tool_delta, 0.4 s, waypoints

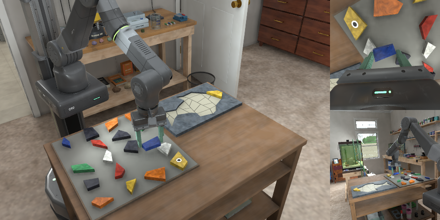R -73 654 773, 0 100 0, -96 0 -29, 65. Base. Camera 719, -2 56 83, 100 3 0

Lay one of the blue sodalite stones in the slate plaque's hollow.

R423372494500500507490 B500500500
